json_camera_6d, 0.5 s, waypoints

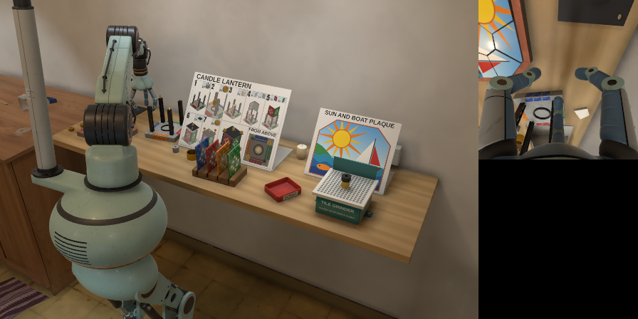R -413 -233 1934, 1 86 51, 84 -29 47, 62, tips 0 -39 147, 33 19 147, -34 19 147. Base. Camera 848, -2 -86 -51
{"arm": {"position": [-0.413, -0.233, 1.934], "rotation": [-0.549, -0.421, 0.722, 0.836, -0.288, 0.467], "gripper": 0.062, "thumb": [0.000, -0.039, 0.147], "index": [0.033, 0.019, 0.147], "middle": [-0.034, 0.019, 0.147]}, "base": [0.000, 0.000, 0.000]}

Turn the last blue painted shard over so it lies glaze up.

{"arm": {"position": [-0.292, -0.241, 1.959], "rotation": [-0.828, -0.278, 0.488, 0.561, -0.427, 0.709], "gripper": 0.062, "thumb": [0.000, -0.039, 0.147], "index": [0.034, 0.019, 0.147], "middle": [-0.034, 0.019, 0.147]}, "base": [0.000, 0.000, 0.000]}
